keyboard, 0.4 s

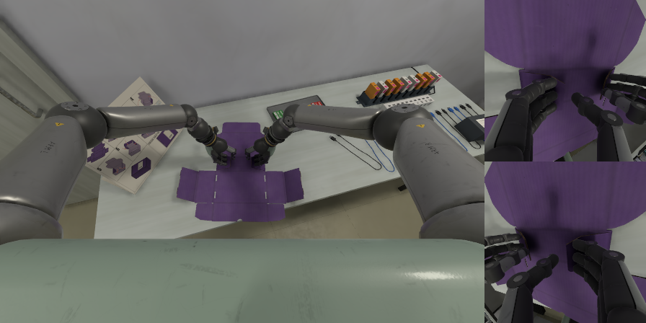R 49 749 442, -42 91 0, 91 42 -1, 22, tips 0 -20 145, 23 21 147, 0 20 147, -23 20 147. L -62 749 445, 42 91 0, 91 -42 -1, 21, tips 0 19 145, 23 -22 148, 0 -20 148, -23 -20 148. Base. Head 0 60. Camera 800, 0 87 49, 100 0 0

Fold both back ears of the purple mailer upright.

R> a5 f12 s1 index 0 -1 -1 middle 0 -1 -1 L> d6 f14 s1 x1 index 0 2 -1 middle 0 2 -1 ring 0 2 -1
